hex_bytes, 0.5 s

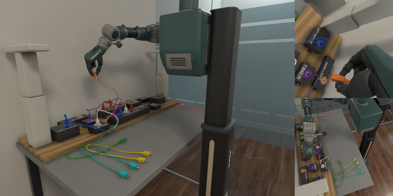R -274 88 932, -13 93 35, -75 14 -65, 2, tips 16 36 124, 16 60 125, 7 45 63, -10 43 56, -22 42 51. Base. Camera 402, 0 23 97, 100 1 0

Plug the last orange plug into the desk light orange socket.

61E9BBC1774C598870FFF80086B7E380E79F7E3800800800800800800800800800800800800
